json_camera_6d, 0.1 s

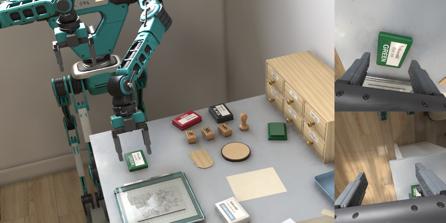R -287 -154 1612, 10 83 54, 96 -22 17, 94. L -99 125 1519, 19 96 20, 96 -22 17, 76. Camera 957, -10 -83 -54
{"right": {"position": [-0.287, -0.154, 1.612], "rotation": [-0.259, -0.507, 0.822, 0.961, -0.223, 0.166], "gripper": 0.094}, "left": {"position": [-0.099, 0.125, 1.519], "rotation": [-0.206, -0.155, 0.966, 0.960, -0.225, 0.169], "gripper": 0.076}}

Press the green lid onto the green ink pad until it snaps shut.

{"right": {"position": [-0.287, -0.154, 1.612], "rotation": [-0.259, -0.507, 0.822, 0.961, -0.223, 0.166], "gripper": 0.094}, "left": {"position": [-0.098, 0.125, 1.519], "rotation": [-0.204, -0.154, 0.967, 0.960, -0.224, 0.167], "gripper": 0.076}}
